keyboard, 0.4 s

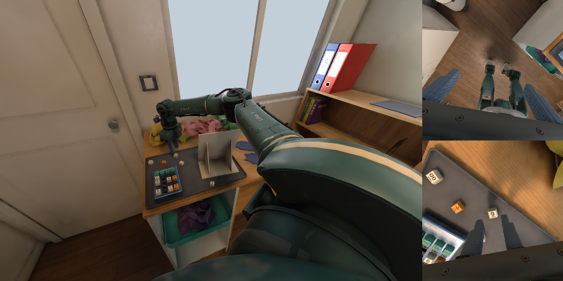R -180 438 537, 0 100 0, 33 0 95, 30. L -375 165 21, 0 100 0, 67 0 74, 110. Base. Head -48 36. Camera 500, 0 59 81, 100 0 0

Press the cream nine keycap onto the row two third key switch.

R> f16 x6
